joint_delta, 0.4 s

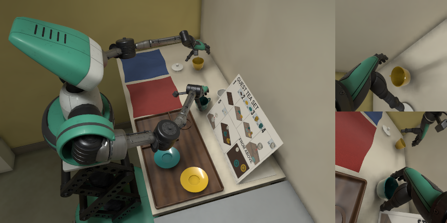R joints 73 -3 -84 53 63 -43 -16, 580 164 55, 25 -8 -97, 35 94 1, 91, tips 15 -7 124, 21 97 127, 4 101 125, -12 101 121, -28 101 104. L joints 70 43 -59 46 46 -53 12, 673 488 98, -5 25 -97, -98 -18 0, 96, tips 15 29 113, 21 -122 113, 4 -122 115, -13 -123 111, -29 -119 90. Torso joints 284. Base. Camera 193 -795 1142, 13 65 -75, 96 -26 -5

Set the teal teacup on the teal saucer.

R500499500499500500499469t500519500i500488498m500481500r499481500l500485505 Lt500500500i500500500m500500500r500500500l500500501 B500500500
